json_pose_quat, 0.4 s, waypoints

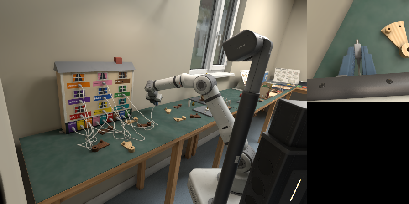R 627 367 821, 61 -29 -74, -44 -90 -1, 11. Base. Camera -578 539 1246, 94 -12 -32, -9 -99 9
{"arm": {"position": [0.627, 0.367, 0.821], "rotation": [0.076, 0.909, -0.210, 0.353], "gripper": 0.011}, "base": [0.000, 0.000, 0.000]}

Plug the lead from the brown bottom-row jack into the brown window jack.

{"arm": {"position": [0.523, 0.410, 0.940], "rotation": [0.048, 0.898, -0.102, 0.426], "gripper": 0.000}}
